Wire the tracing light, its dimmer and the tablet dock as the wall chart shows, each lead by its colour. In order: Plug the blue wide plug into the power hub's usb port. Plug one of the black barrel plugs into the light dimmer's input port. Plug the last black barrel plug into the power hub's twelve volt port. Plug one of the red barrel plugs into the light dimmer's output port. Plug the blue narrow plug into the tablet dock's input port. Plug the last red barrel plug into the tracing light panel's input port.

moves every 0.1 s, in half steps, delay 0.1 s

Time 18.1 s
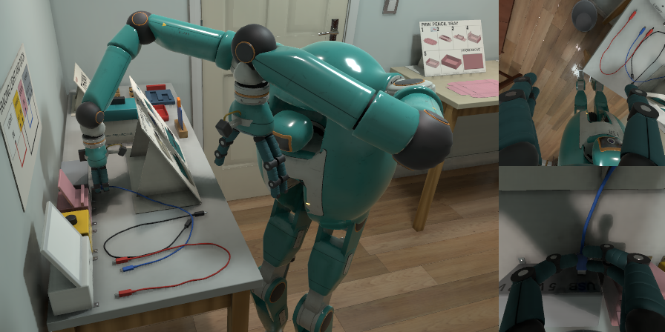C531 R398685521500600500536500407008t500486629i512509630m488513631e427578571 L503607426499600499425500566126t500575645i512426647m488426647e570577402

R494502498
R494502498
R494502498
R494502498
R494504498
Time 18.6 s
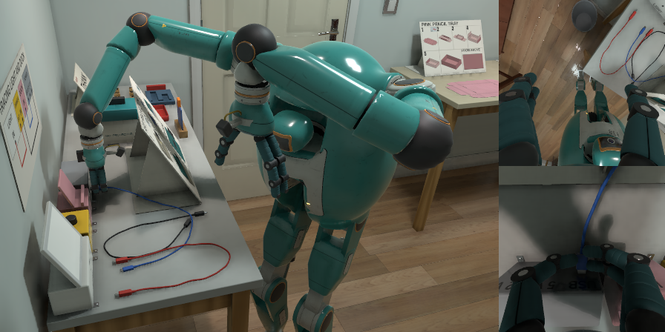C531 R397685520500600500536500407008t500486629i512509630m488513631e427579570 L504607426499600499425500566126t500575645i512426647m488426647e570577402

hold
Ri500489493m500486494
hold
hold
R492500499
R490500498
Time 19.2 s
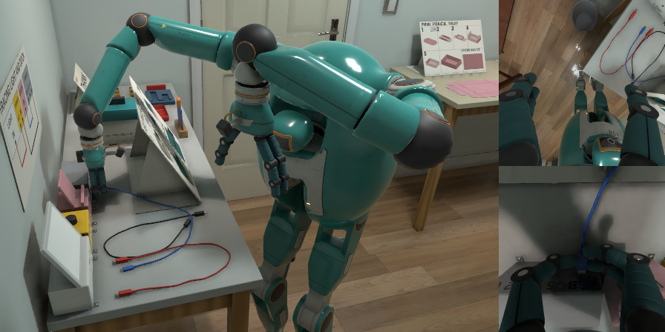C531 R397685520500600500536500407008t500486629i512509631m488513631e427579570 L504607426499600499425500566126t500575645i512426647m488426647e570577402

R486500496
R485500496
R483500495
R481500494e498498488
R483500495
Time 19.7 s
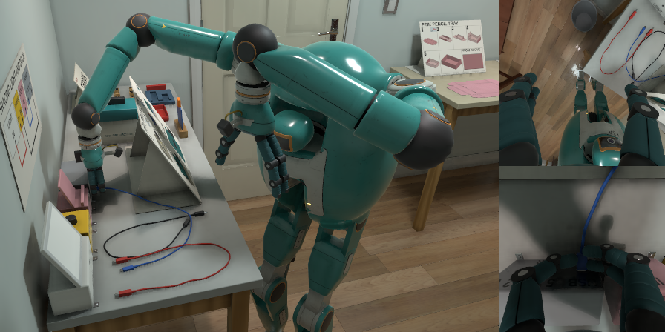C531 R395685520501600500536500407008t500486629i512509631m488513631e427579569 L504607426499600499425500566126t500575645i512426647m488426647e570577402

R483500495
hold
R483500495
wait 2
R489500495
R493500497
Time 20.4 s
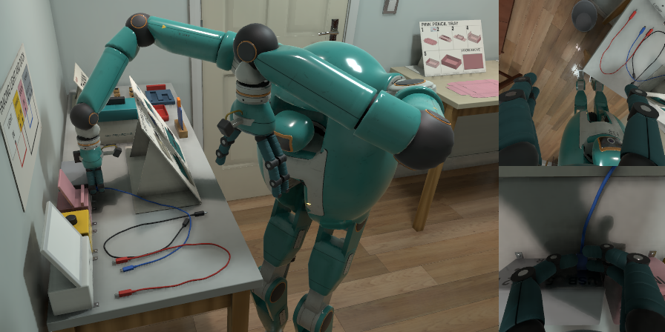C531 R395685520500600500536500407008t500486629i512509630m488513631e427579569 L504607426499600499425500566126t500575645i512426647m488426647e570577402

R498500499
R500500500
R500502500
hold
hold
R502502501
R504502502
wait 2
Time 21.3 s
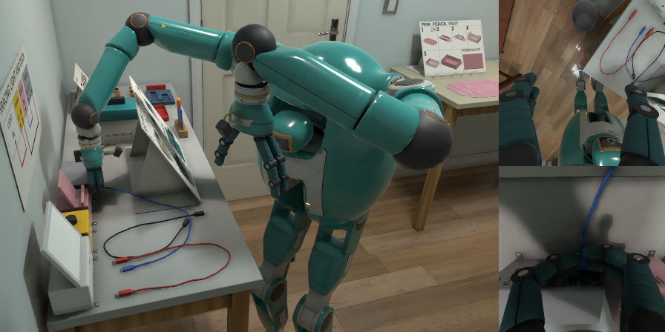C531 R396685520500600500536500407008t500486629i512509630m488513631e427579570 L503608426499600500425500566126t500575645i512426647m488426647e570577402

Rt500507496i500495497m500493496
R504502502t500500499i500499500m500499500
Rt500498500i500502500m500501500
Rt500497500i500503500m500503500
Rt500496500i500505500m500504500
Rt500492501i500510500m500508499
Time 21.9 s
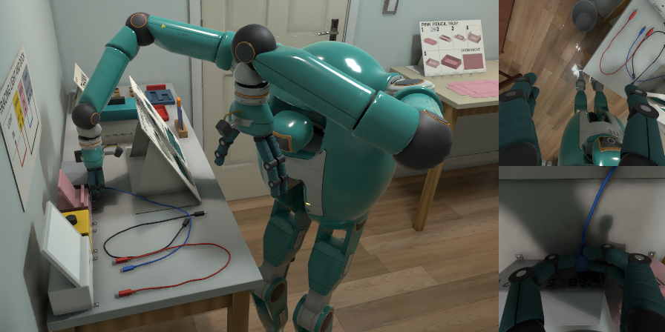C531 R396685520500600500536500407015t500482629i512512630m488516632e427579570 L503608426499600499425500566126t500575645i512426647m488426647e570577402

Rt500494500i500509500m500506499
Rt500497500m500504499
Rm500501500
hold
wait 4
R503492499
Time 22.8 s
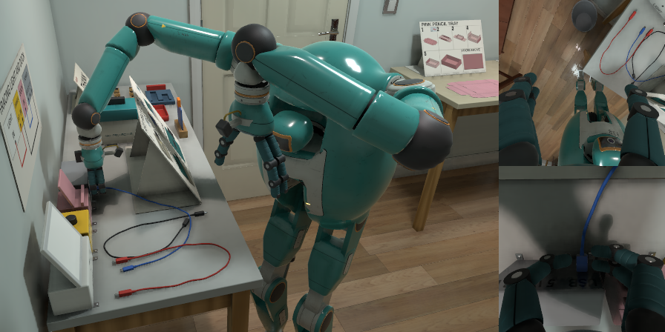C531 R396685520500600500536500407025t500478629i512520630m488521631e427579570 L503607426499600499425500566126t500575645i512426647m488426647e570577402

R506480501
R511466505
R521452507
R530452491502506501500
R541466459502516501500e502480486
